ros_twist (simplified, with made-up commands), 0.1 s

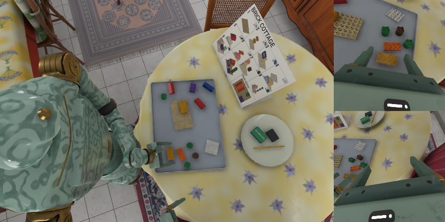R 464 -297 166, 72 26 -64, 34 -94 0, 110. L 412 -43 56, 76 8 -65, 11 -99 1, 85. Base. Camera 384 -83 1039, 2 25 -97, 100 -6 1

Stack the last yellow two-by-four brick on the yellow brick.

right_twist: {linear: {x: 0.000, y: 0.000, z: 0.000}, angular: {x: 0.00, y: 0.00, z: 0.00}}
right_gripper: {position: 0.110}
left_twist: {linear: {x: -0.003, y: 0.003, z: -0.069}, angular: {x: -0.01, y: -0.01, z: -0.08}}
left_gripper: {position: 0.085}
cmd_vel: {linear: {x: 0.000, y: 0.000}, angular: {z: 0.00}}
